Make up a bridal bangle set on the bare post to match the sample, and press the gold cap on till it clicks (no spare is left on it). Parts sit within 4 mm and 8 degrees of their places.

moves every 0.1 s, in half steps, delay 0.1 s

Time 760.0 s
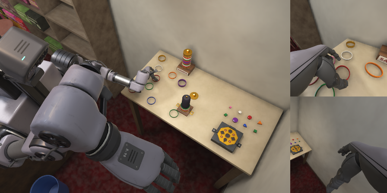C558 R489615278500600500594500465096t515488623i526605624m505606625r484606622l460602603e423632300 L490795473548587515535496407044t515494624i524414626m505456574r489460566l473462560e396750460

hold
hold
hold
L500516500
L500530500
L500534497
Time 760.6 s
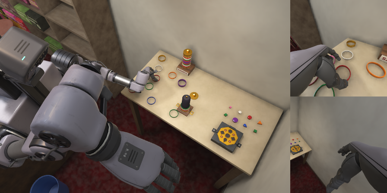C558 R489615278500600500594500465096t515488623i526605624m505606625r484606622l460602603e423632300 L489797473547587515535497406044t515494624i524414626m505456574r489460566l473462560e396751459

L500526497
L500516500
L500512503
hold
Lt499499500
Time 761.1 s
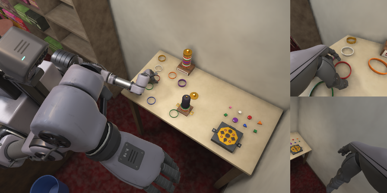C558 R489615278500600500594500465096t515488623i526605624m505606625r484606622l460602603e423632300 L489803473548587514535496406045t516495624i524414626m505456574r489460566l473462560e396753456

hold
Lt499498500
Li500501500
Lt499495500i499505500
Lt499492500i499508500
Lt499488500i499505500
Li499505500
Lt499499500i500502499
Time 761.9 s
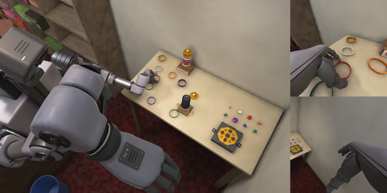C558 R489615278500600500594500465096t515488623i526605624m505606625r484606622l460602603e423632300 L490803473548587514535496406039t516492624i523420626m505456574r489460566l473462560e396753456

L497504500t499497500i499508499m500500499r500500499l500500499
Lt499492500i499512499m500500497r500500497l500500497
L498502499t499489500i499511499
L500490497t499487499i499512498m500500497r500500497
L502476494m500500497r500500497l500500498
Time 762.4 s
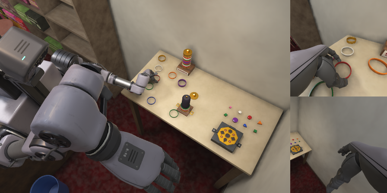C558 R489615278500600500594500465096t515488623i526605624m505606625r484606622l460602603e423632300 L490802473548587514535496407037t516491624i523422626m505456572r489460564l473462557e396753456

L512456484500502500500t501487499m500500497l500500498
L522440471500504500500t503487499m500500497r500500497l500500498
L533432455500508500500m500500497r500499497l500500498
L541432443500508500500
L546438437500508500500m500500497r500499497l500499498
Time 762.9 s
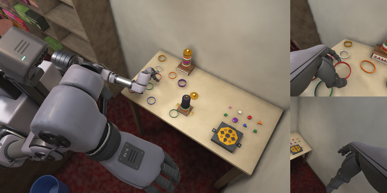C558 R489615278500600500594500465096t515488623i526605624m505606625r484606622l460602603e423632300 L494790467548587513532496405036t514490624i523422625m505456567r489460559l473462554e400753455

L549440434500508500500
L549446431500508500500m500500497r500499498l500499498
L550450430500510500500
L553454427500510500500
L554456425500508500500m500499499r500499500l500499499
